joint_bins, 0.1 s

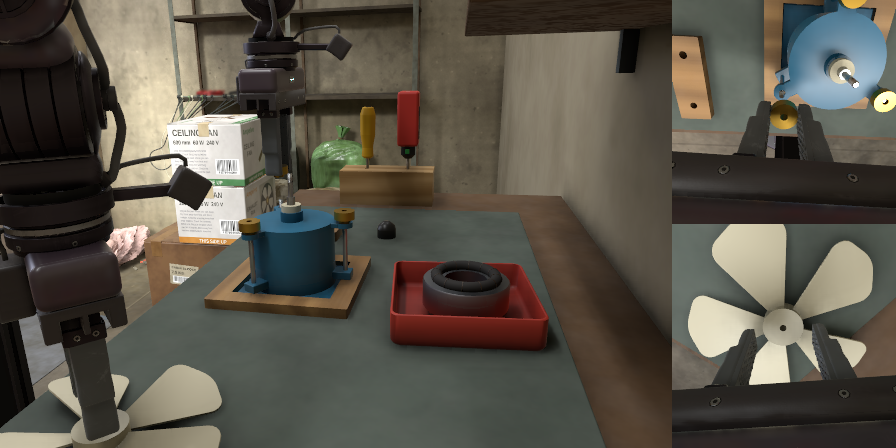R joints 69 59 -110 94 -52 -14 78, 405 -317 906, 1 0 -100, 71 -70 1, 50. L joints 78 23 -102 95 -74 -13 159, 426 59 1008, 0 0 -100, -4 -100 0, 23. Torso joints 931. Base. Camera 656 -604 1131, -22 93 -29, 98 22 -3

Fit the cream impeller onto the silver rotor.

128 127 128 128 128 128 128 116 128 128 128 128 128 128 128 0 128 128 128 128
